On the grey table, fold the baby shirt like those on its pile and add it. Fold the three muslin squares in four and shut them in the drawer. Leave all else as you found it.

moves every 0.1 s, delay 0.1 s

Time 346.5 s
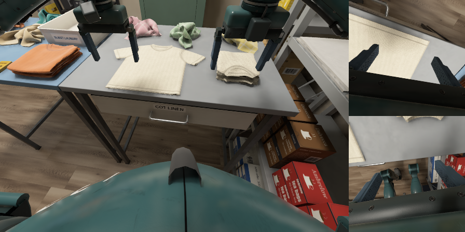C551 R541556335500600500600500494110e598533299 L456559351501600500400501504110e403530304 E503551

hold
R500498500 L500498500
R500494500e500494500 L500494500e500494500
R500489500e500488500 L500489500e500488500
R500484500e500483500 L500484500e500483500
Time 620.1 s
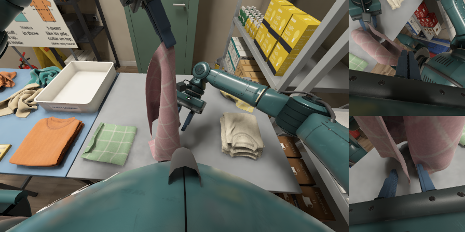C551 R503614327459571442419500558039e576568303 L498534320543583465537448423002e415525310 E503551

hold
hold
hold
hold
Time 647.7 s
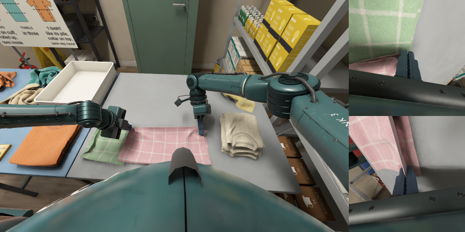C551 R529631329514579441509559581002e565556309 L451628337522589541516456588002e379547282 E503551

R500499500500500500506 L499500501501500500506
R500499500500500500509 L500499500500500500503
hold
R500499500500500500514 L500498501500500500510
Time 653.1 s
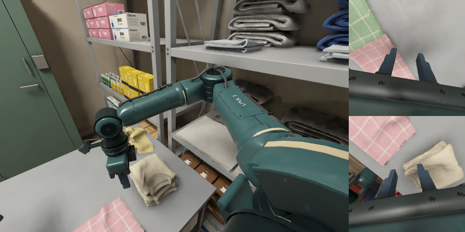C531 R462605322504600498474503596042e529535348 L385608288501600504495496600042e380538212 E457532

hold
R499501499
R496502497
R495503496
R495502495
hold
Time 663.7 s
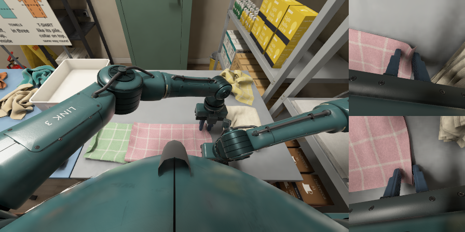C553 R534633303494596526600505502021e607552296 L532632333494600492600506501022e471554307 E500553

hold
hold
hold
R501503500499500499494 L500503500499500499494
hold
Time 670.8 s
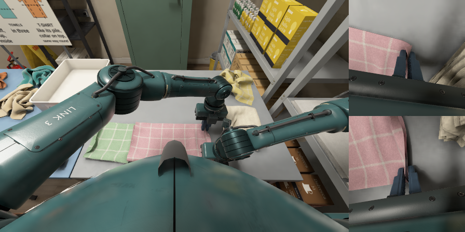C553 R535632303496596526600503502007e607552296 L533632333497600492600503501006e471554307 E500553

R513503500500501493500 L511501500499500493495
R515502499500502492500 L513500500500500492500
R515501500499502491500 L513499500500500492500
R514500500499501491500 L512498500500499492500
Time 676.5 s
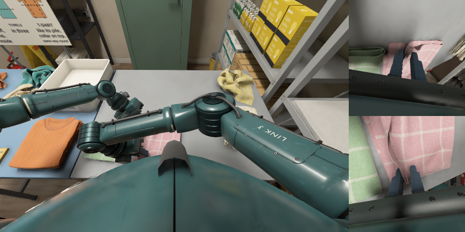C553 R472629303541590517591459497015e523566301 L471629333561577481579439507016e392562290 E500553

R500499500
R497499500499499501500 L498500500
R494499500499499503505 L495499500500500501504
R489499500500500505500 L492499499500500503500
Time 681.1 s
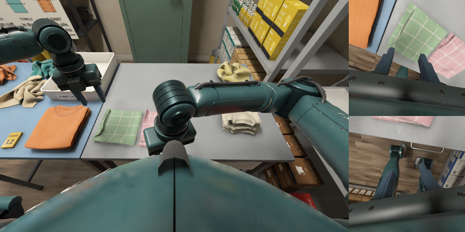C553 R495601291491600500593508535050e571562309 L429594336500600500596500527050e379534280 E500553

B437509500
B438508499
B443508499
L501500500 B451507500
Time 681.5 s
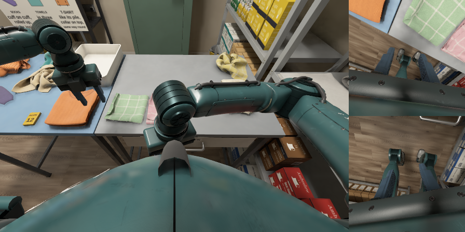C553 R495601291491600500593508535050e570562310 L429593336500600500596500527050e379534281 E500553

B460505500
B471504500
B484502500
hold
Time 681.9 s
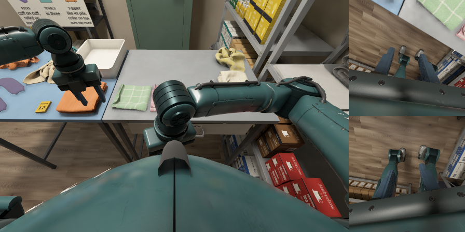C552 R495601291491600501593508535050e571562310 L430593336500600501596500527050e379534281 E500553

hold
hold
hold
hold
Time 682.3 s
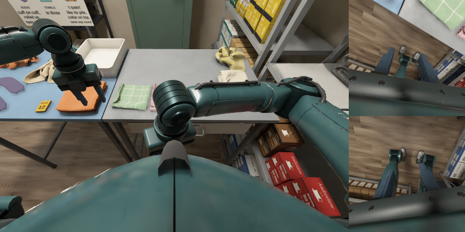C553 R495601291491600500593508535050e571562309 L430594336500600500596500527050e379534280 E500553

hold
hold
R503505504502496499503
R507510509505493498497
R509513513507490497500
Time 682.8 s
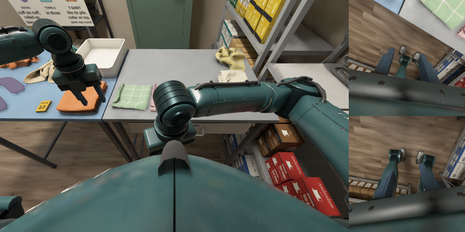C553 R496603292492600502592506539053e572562309 L430594336500600500596500527050e379534280 E500553

R511515514508488496496
R512517516509487496500
R513519518510487496500
R513520519510486496500
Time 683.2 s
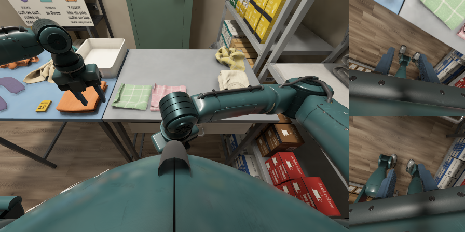C553 R501609299497599513584496555046e576561309 L430594336500600500596500527050e379534280 E500553

R514520519510485495497
R514521519510485495507
R514521519511485496500
R514521519511484496500
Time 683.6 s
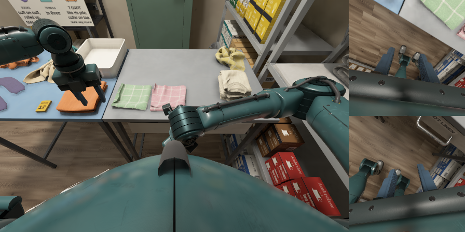C553 R507618307499596528569480570043e581561307 L430594336500600500596500527050e379534280 E500553

R512520518510485495497
R511520518510486495507
R510519516509487496500
R508518514508488496500e505498499
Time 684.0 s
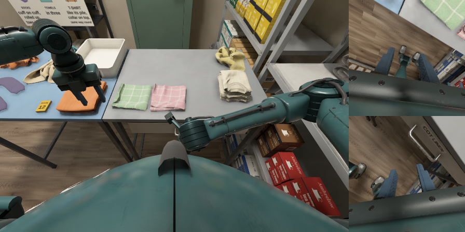C553 R512627315498591542550465579040e585561305 L430594336500600500596500527050e379534280 E500553

R506517513508489495497
R505517513508490494507
R505517512507492493500
R505517512507492493500
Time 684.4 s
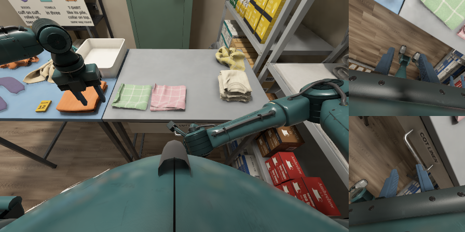C553 R515635321498585552534452581037e584561306 L430593336500600500596500527050e379534280 E500553

R504517512508492493497
R504517512508492493507
R504516511507492494500
R503515511506492494500
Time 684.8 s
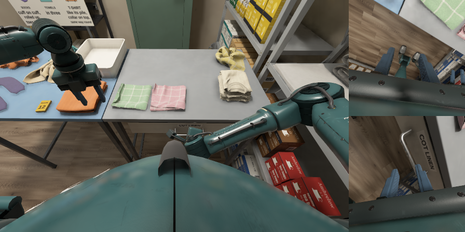C553 R517642326500579561518440578034e582564306 L430593336500600500596500527050e379534280 E500553

R503515510506493494497
R503513509506494495507
R503512508505495495500
R502510507504495496500e499509496
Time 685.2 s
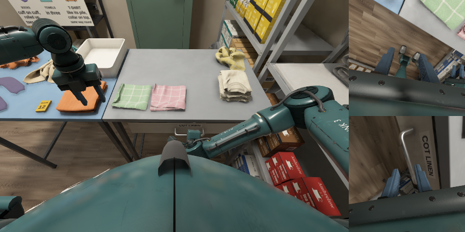C553 R518648330500574568505432573031e579567306 L430593336500600500596500527050e379534280 E500553

R501508505503496497500e502510495
R501504503502498498500e502507496
R500501501501499499503e500502499
hold
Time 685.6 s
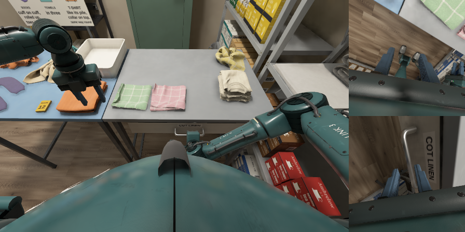C553 R518651332499571571499429571034e580570304 L430594336500600500596500527050e379534280 E500553

R500500499500500501496
R500500500
R500500500500500500500
hold
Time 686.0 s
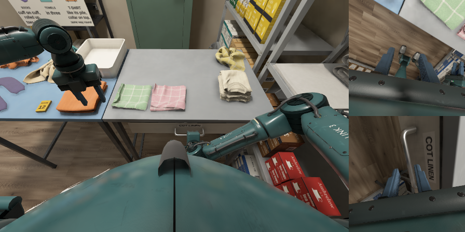C553 R518651332499571571499429571030e580570304 L430594336500600500596500527050e379534280 E500553

R500500501501500500500
R500500502
R500499502502500500500
R500499503502500500503
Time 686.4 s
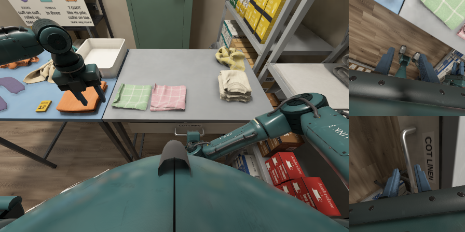C553 R518651333499570572499428570030e580570304 L430594336500600500596500527050e379534280 E500553

R500499503
R500500504501500500497
R500501505
R500503505
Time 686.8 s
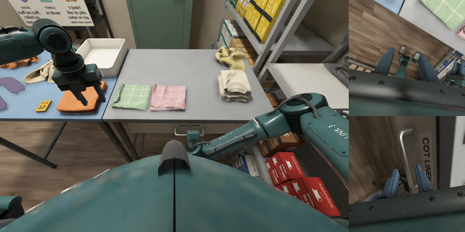C553 R518651334499568573499427568028e579570304 L430594336500600500596500527050e379534280 E500553

R500506507
R500508509
R500509509
R500508509
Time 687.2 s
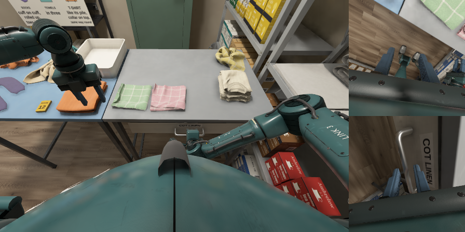C553 R518654338499568573499427568028e578571304 L430594336500600500596500527050e379534280 E500553

R500507508
R500506506
hold
hold
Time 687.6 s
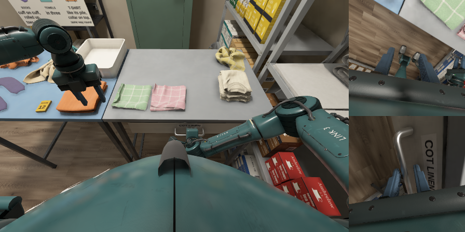C553 R519657340499568573499427568028e578572303 L430594336500600500596500527050e379534280 E500553

hold
R500500500500500500491
hold
hold
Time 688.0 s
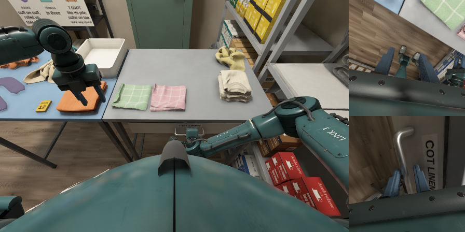C553 R518657340499568573499427568019e578572303 L430594336500600500596500527050e379534280 E500553

hold
R500500500500500500491
hold
hold
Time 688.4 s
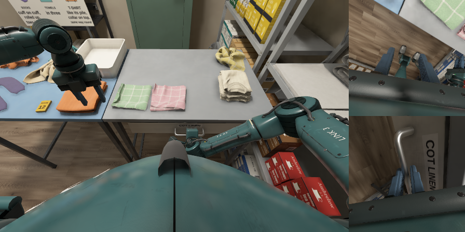C553 R518657340499569573499427569012e578572303 L430594336500600500596500527050e379534280 E500553

hold
R500499501501500500494
R500499501501500500494
R500499501500500500494
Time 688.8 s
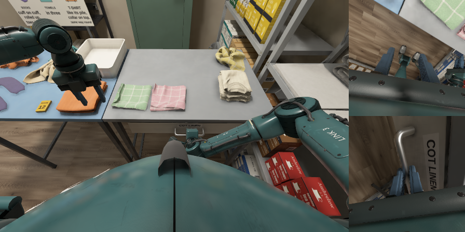C553 R518657340499568573499427568011e578573303 L430594336500600500596500527050e379534280 E500553

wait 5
R500499498
R500499493499500500500
R500499488497500500500e500497502
R500499484496500499500
R500499483496500499500
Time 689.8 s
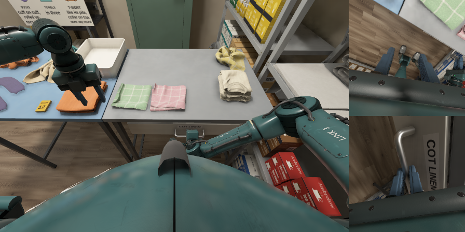C553 R518657337499570571500429570011e578572304 L430593336500600500596500527050e379534280 E500553

R500499482496500500500
R500499481496500500500
R500499481496500500500
R500499480495499499500
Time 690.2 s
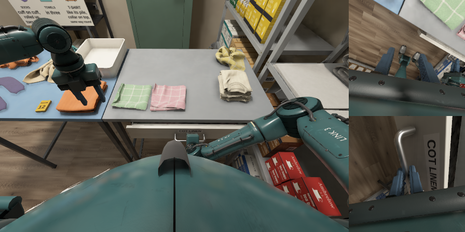C553 R518657330499573568500432573011e579573303 L430593336500600500596500527050e379534280 E500553

R501499481495499499500
R501499481495500500500
R501499481495500500500e501498500
R501499481494500499500
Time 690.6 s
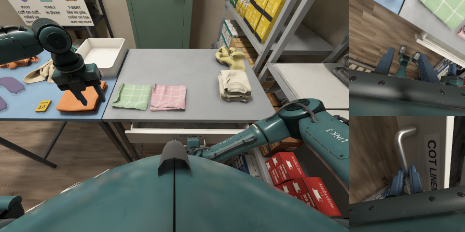C553 R518657323499578563500437578011e580573302 L430593336500600500596500527050e379534280 E500553

R501499481494500499500
R501500480494500499500
R502500479494500499500
R502500479493500499500
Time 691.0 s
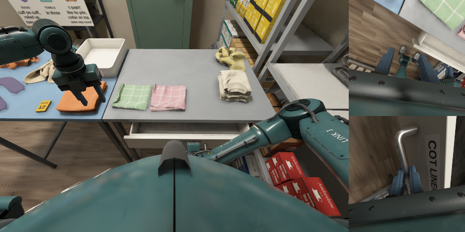C553 R518657315499583556500444583012e581573302 L430594336500600500596500527050e379534280 E500553

R502500480493500499500
R502500480494500499500
R502500479494499499500e501499501
R502500478493499499500e501498501
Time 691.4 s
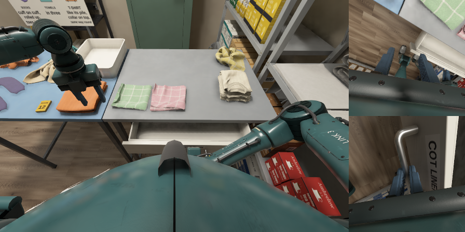C553 R518657307499587550499450587011e581573302 L430593336500600500596500527050e379534280 E500553

R502500479493500499500e501499500
R503500477493500499500
R503500476492500499500
R503500476492500499500
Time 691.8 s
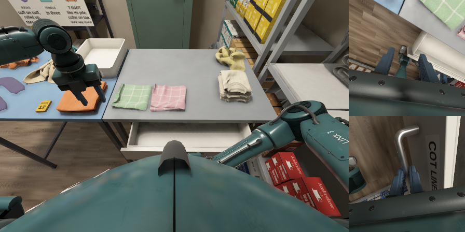C553 R518657299499591541500459591012e582574301 L430594336500600500596500527050e379534280 E500553

R503500478493500499500
R503501478493499499500
R503501480493499499500
R504501482494500499500
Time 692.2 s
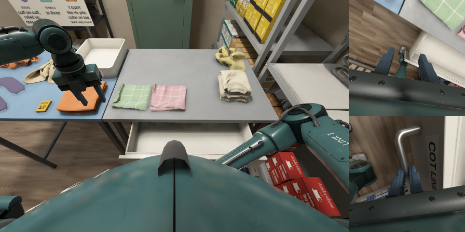C553 R518657293498594535499465594011e582575300 L430594336500600500596500527050e379534280 E500553

R504501485495500498500
R504501490
hold
R504501496
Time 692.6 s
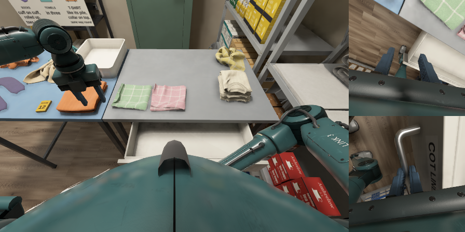C553 R518657290498595532500468595011e582576300 L430594336500600500596500527050e379534280 E500553

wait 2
R503501493497500498500
R503501489
R503501486496499499500
R502501485495499499500e498500501
R502501484495500499500
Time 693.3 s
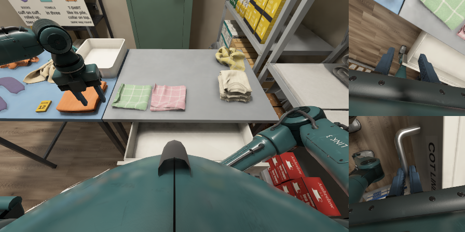C553 R518657286498596529499471596011e582577300 L430594336500600500596500527050e379534280 E500553

R501501483495500499500
R501501483494499499500
R500501484495499499500
R500501486496499499500
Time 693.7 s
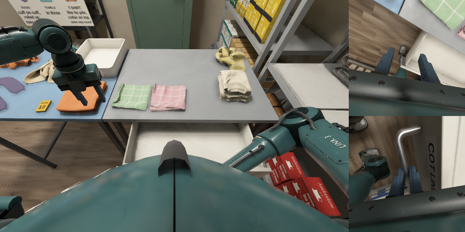C553 R518657281499597524500476597011e581578299 L430594336500600500596500527050e379534280 E500553

R500501488496499499500
hold
hold
hold
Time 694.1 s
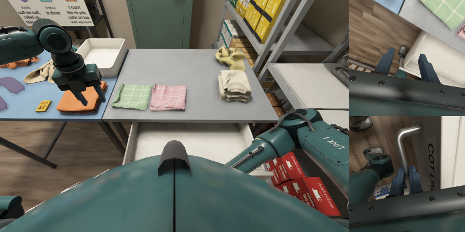C553 R518657279499597523499477597011e581578299 L430594336500600500596500527050e379534280 E500553

R500501496498499499507
R500501497498499499515
R500501498498499500507
R500501501499500500507
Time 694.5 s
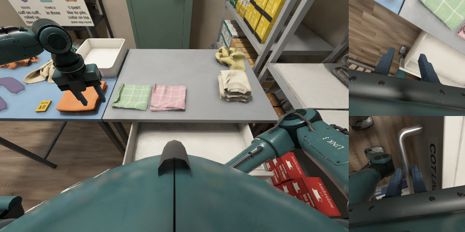C553 R518658278499598521499479598019e581578299 L430594336500600500596500527050e379534280 E500553

R501500501
hold
hold
hold
R500497500
